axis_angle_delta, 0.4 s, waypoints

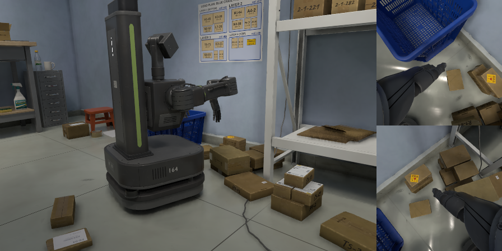R 504 199 342, -13 72 -68, 40 -59 -70, 31, tips 58 73 73, 27 113 89, 5 121 94, -18 114 89, -39 96 78. L 454 333 342, 37 -64 -68, 8 -70 70, 31, tips 58 -73 73, 27 -113 88, 5 -121 93, -18 -114 89, -39 -96 78. Base. Camera -540 -1284 673, 49 84 -22, 86 -51 -3

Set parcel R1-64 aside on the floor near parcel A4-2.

right position: 0.0 0.0 0.0; gripper: 3.1; thumb: 0.0 0.0 0.0; index: 0.0 0.0 0.0; middle: 0.0 0.0 0.0; ring: 0.0 0.0 0.0; little: 0.0 -0.1 0.0
left position: 0.0 0.0 0.0; gripper: 3.2; thumb: 0.0 0.0 0.0; index: 0.0 0.0 0.0; middle: 0.0 0.0 0.0; ring: 0.0 0.0 0.0; little: 0.0 0.0 0.0
base: -2.9 -2.0 -13.6
